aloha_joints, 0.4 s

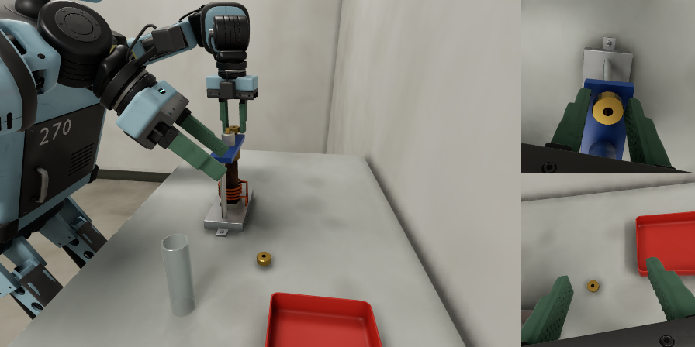R joints 115 66 -77 129 -119 72 56, 527 -260 1100, 73 14 -67, 18 -98 0, 70. L joints 134 21 -102 95 -72 86 153, 486 66 1050, 0 2 -100, 99 -13 0, 33. Torso joints 434. Base. Camera 628 -630 1251, -10 90 -42, 99 11 1
[2.344, 0.365, -1.775, 1.657, -1.249, 1.494, 2.678, 0.30, 2.007, 1.159, -1.350, 2.257, -2.085, 1.249, 0.986, 0.64, 0.434, 0.000, 0.000, 0.000]

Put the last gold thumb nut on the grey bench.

[2.330, 0.370, -1.751, 1.658, -1.265, 1.511, 2.477, 0.35, 2.007, 1.159, -1.350, 2.257, -2.085, 1.249, 0.987, 0.64, 0.434, 0.000, 0.000, 0.000]
